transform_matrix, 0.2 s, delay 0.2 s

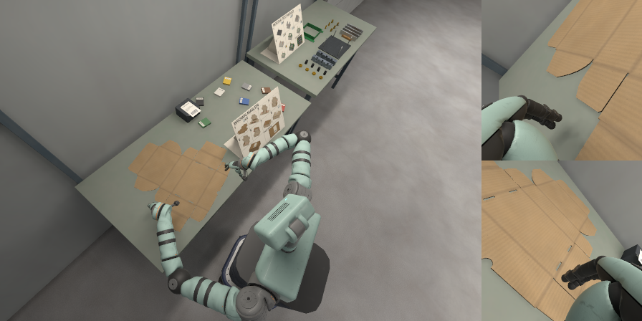R 408 -292 900, -12 1 -99, 99 -3 -12, 81, tips 13 -10 103, 18 89 104, 3 90 105. L 650 67 835, -12 2 -99, -98 14 12, 81, tips 13 10 103, 18 -89 104, 3 -90 105. Base. Camera 245 247 2045, 13 -48 -87, -89 -44 11
right matrix: 0.029 0.992 -0.121 0.408 1.000 -0.029 0.006 -0.292 0.002 -0.121 -0.993 0.900; gripper: 0.081; thumb: 0.013 -0.010 0.103; index: 0.018 0.089 0.104; middle: 0.003 0.090 0.105
left matrix: -0.137 -0.983 -0.120 0.650 -0.991 0.136 0.016 0.067 0.000 0.121 -0.993 0.835; gripper: 0.081; thumb: 0.013 0.010 0.103; index: 0.018 -0.089 0.104; middle: 0.003 -0.090 0.105
base: 0.000 0.000 0.000

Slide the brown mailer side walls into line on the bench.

right matrix: 0.038 0.992 -0.121 0.418 0.999 -0.037 0.007 -0.296 0.003 -0.121 -0.993 0.897
left matrix: -0.137 -0.983 -0.120 0.649 -0.991 0.136 0.016 0.068 0.000 0.121 -0.993 0.836
